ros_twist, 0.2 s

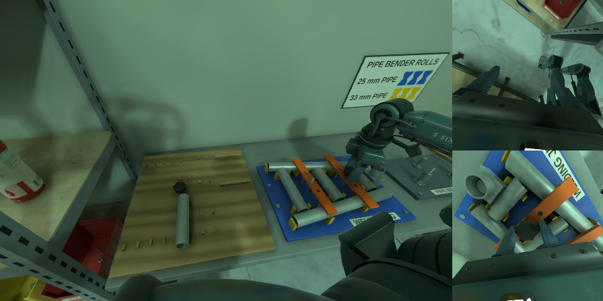R 294 -546 82, 1 0 -100, -69 73 -1, 46. L 201 421 175, 0 0 -100, 8 -100 0, 110. Base. Head -24 40. Camera 107 -35 490, 70 -31 -64, -41 -91 0

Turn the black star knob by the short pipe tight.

right_twist: {linear: {x: 0.000, y: -0.001, z: 0.003}, angular: {x: -0.03, y: 0.02, z: 2.07}}
right_gripper: {position: 0.046}
left_twist: {linear: {x: 0.000, y: 0.000, z: 0.000}, angular: {x: 0.00, y: 0.00, z: 0.00}}
left_gripper: {position: 0.110}
cmd_vel: {linear: {x: 0.000, y: 0.000}, angular: {z: 0.00}}
head: {pan: 0.00, tilt: 0.00}
